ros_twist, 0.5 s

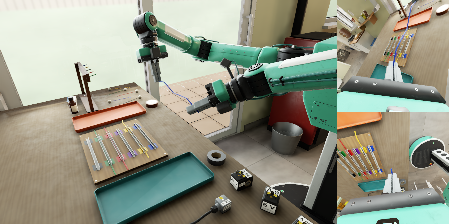R 500 -554 207, 5 33 -94, -99 16 0, 2. L 548 -314 178, 58 -67 -47, -71 -12 -70, 1. Camera 949 102 476, -53 -71 -46, -78 62 -5

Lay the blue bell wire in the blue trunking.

right_twist: {linear: {x: 0.001, y: 0.005, z: 0.001}, angular: {x: -0.56, y: 0.09, z: -0.01}}
right_gripper: {position: 0.000}
left_twist: {linear: {x: 0.005, y: 0.022, z: 0.015}, angular: {x: 0.56, y: -0.10, z: 0.00}}
left_gripper: {position: 0.000}
